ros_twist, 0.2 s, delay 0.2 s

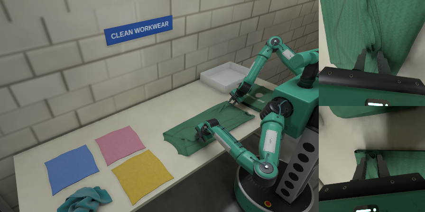R 489 60 28, 43 1 -90, -90 0 -43, 26. L 347 560 35, 49 0 -87, -87 0 -49, 26. Base. Camera -368 1295 1025, 69 -43 -58, -56 -83 -5

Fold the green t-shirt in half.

right_twist: {linear: {x: -0.070, y: -0.003, z: -0.007}, angular: {x: -0.01, y: 0.60, z: -0.01}}
right_gripper: {position: 0.026}
left_twist: {linear: {x: -0.063, y: 0.002, z: 0.005}, angular: {x: -0.01, y: 0.61, z: 0.00}}
left_gripper: {position: 0.026}
cmd_vel: {linear: {x: 0.000, y: 0.000}, angular: {z: 0.00}}
